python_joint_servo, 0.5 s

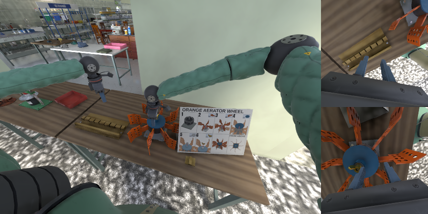R joints 104 6 -113 110 -85 65 2, 566 195 176, 1 0 -100, -99 -15 -1, 54. L joints 119 88 -117 123 92 -91 -10, 567 532 283, -1 0 -100, -70 -71 1, 36. Torso joints 730. Base. Camera 143 31 697, 72 21 -66, 28 -96 0
right.servo_j([1.809, 0.105, -1.972, 1.925, -1.480, 1.141, 0.032])
right.gripper.move(0.054)
left.servo_j([2.073, 1.528, -2.049, 2.142, 1.600, -1.582, -0.171])
left.gripper.move(0.036)
torso.move(0.730)
base.move(0.000, 0.000, 0.000)

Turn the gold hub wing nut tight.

right.servo_j([1.783, 0.103, -1.954, 1.846, -1.465, 1.172, -0.329])
left.servo_j([2.073, 1.526, -2.049, 2.142, 1.601, -1.582, -0.170])
